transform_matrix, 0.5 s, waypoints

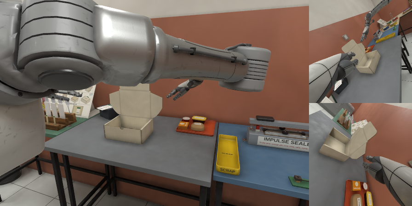R 790 -255 988, 23 -5 -97, 47 88 6, 40, tips 31 105 101, 29 156 104, 5 166 110, -19 157 105. L 522 295 999, 22 -21 -95, -68 66 -30, 38, tips 30 -105 101, 29 -155 104, 5 -164 113, -19 -156 105. Base. Camera -113 -439 1265, 90 35 -28, 36 -93 -2
right matrix: -0.853 0.468 0.230 0.790 0.469 0.882 -0.055 -0.255 -0.228 0.061 -0.972 0.988; gripper: 0.040; thumb: 0.031 0.105 0.101; index: 0.029 0.156 0.104; middle: 0.005 0.166 0.110; ring: -0.019 0.157 0.105
left matrix: -0.698 -0.682 0.217 0.522 -0.716 0.665 -0.212 0.295 0.000 -0.304 -0.953 0.999; gripper: 0.038; thumb: 0.030 -0.105 0.101; index: 0.029 -0.155 0.104; middle: 0.005 -0.164 0.113; ring: -0.019 -0.156 0.105
base: 0.000 0.000 0.000

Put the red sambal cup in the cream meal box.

right matrix: -0.853 0.468 0.230 0.789 0.469 0.882 -0.055 -0.255 -0.229 0.061 -0.972 0.988; gripper: 0.103; thumb: 0.010 -0.001 0.136; index: 0.025 0.118 0.133; middle: 0.006 0.124 0.133; ring: -0.012 0.124 0.128
left matrix: -0.698 -0.682 0.218 0.521 -0.716 0.665 -0.212 0.295 0.000 -0.304 -0.953 0.999; gripper: 0.039; thumb: 0.031 -0.105 0.100; middle: 0.005 -0.167 0.109
